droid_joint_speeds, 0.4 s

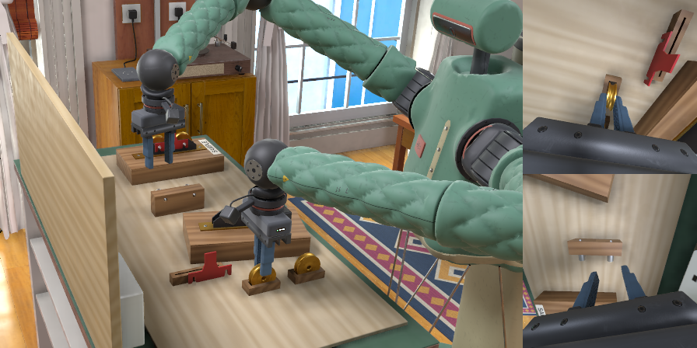R joints 122 20 -118 92 -60 76 -61, 801 13 127, 0 0 -100, 86 52 0, 41. L joints 126 67 -121 123 102 -84 67, 626 367 58, 1 0 -100, 28 -96 1, 14. Torso joints 485. Camera 857 1442 740, -18 -89 -41, -98 18 5

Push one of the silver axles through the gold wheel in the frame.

[0.01, -0.01, -0.02, 0.00, 0.02, -0.02, 0.18, 0.63, 0.06, -0.01, 0.08, -0.03, 0.09, -0.10, -0.01, 1.00, 0.000]
